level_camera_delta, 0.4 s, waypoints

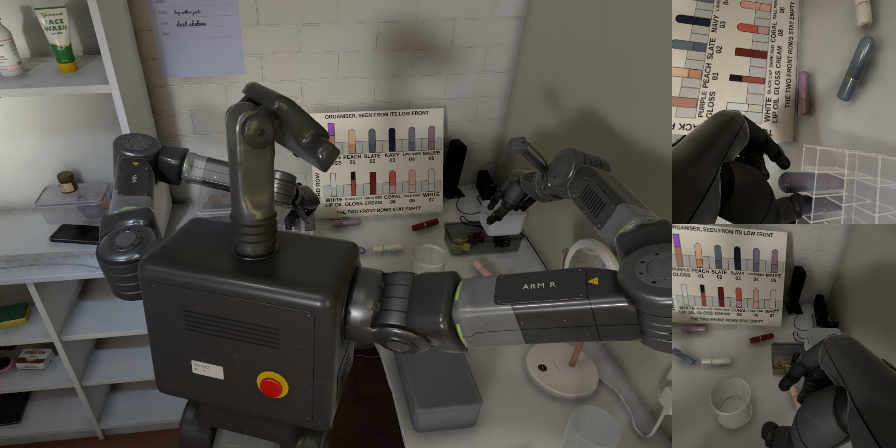R 311 579 858, -48 87 13, 26 0 97, 20, tips 15 22 124, 15 71 125, 6 44 74, -10 40 66, -21 39 60. L -102 765 1098, -30 88 36, -72 3 -69, 15, tips 15 -26 124, 15 -68 126, 6 -45 70, -10 -40 64, -21 -39 58. Base. Camera 862, 0 58 82, 100 1 0

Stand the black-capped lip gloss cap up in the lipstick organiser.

R500500500500500500499t500500500i500500500m500500500r500500500l500500500 L500489500t500500500i500500500m500501503r500500501l500500502 B500500500
